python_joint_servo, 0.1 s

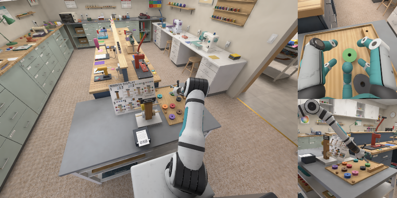R joints 31 58 80 105 18 26, 783 -346 78, 75 -10 -65, -61 -46 -64, 60, tips 0 -53 147, 50 -17 147, 24 32 147, 13 -17 94, -39 -12 147. Torso joints 675. Base. Camera 22 162 844, 67 -20 -71, -28 -96 0
arm.servo_j([0.542, 1.013, 1.392, 1.838, 0.320, 0.448])
arm.gripper.move(0.060)
arm.move_thumb(0.000, -0.053, 0.147)
arm.move_index(0.050, -0.017, 0.147)
arm.move_middle(0.024, 0.032, 0.147)
arm.move_ring(0.013, -0.017, 0.094)
arm.move_little(-0.039, -0.012, 0.147)
torso.move(0.675)
base.move(0.000, 0.000, 0.000)

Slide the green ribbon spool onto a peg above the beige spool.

arm.servo_j([0.537, 1.029, 1.369, 1.897, 0.302, 0.369])
arm.move_index(0.051, -0.017, 0.147)
arm.move_middle(0.024, 0.032, 0.148)
arm.move_ring(0.013, -0.017, 0.093)
arm.move_little(-0.039, -0.012, 0.148)
